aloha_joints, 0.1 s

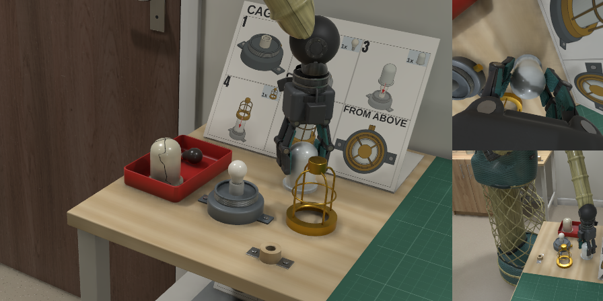R joints 116 -6 -22 90 -138 36 74, 798 -358 56, 0 0 -100, 90 -43 0, 58. Torso joints 718. Camera -117 -1219 678, 58 69 -44, 78 -63 5
[2.021, -0.104, -0.390, 1.564, -2.414, 0.623, 1.300, 0.52, 0.718]

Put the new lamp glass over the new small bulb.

[2.021, -0.105, -0.390, 1.564, -2.414, 0.623, 1.300, 0.45, 0.718]
